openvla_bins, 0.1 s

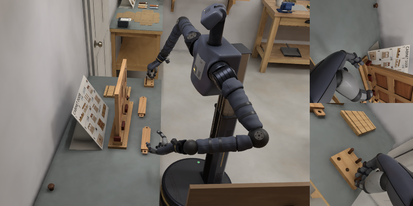R -20 -210 2472, -5 82 57, -94 15 -30, 3, tips 15 38 125, 24 57 126, 7 55 126, -10 40 66, -21 39 59. L -6 185 1599, -54 -53 66, 62 -78 -12, 67, tips 15 -6 124, 24 -88 126, 6 -88 126, -10 -40 66, -22 -39 59. Base. Camera 1268, 5 -82 -56

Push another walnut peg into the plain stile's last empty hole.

128 128 128 128 128 128 0 128 132 127 127 130 127 128 130 128 128 128 128 128 128 128 128 128 128 128 128 128 178 128 128 128 128 128 128 128 128 128 128 128 128 128 128 128 128 128 128
